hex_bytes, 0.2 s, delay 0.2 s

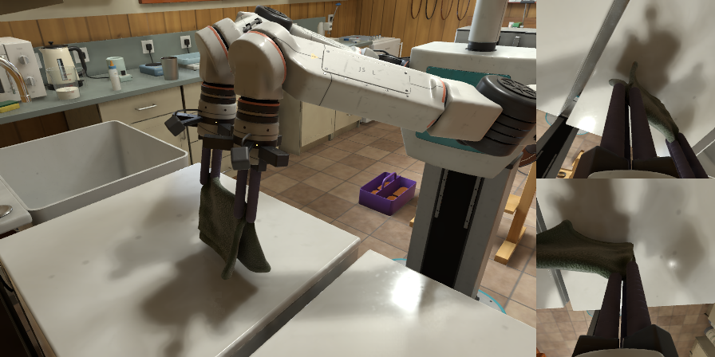R -119 329 632, -16 98 -10, -99 -16 -2, 10. L -43 327 510, -14 98 -15, -99 -15 -3, 10. Camera 488, -1 46 89, 100 2 0

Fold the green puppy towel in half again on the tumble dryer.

88E8AE83A7EA8436F8F4383D82C8187E683F6EFF35
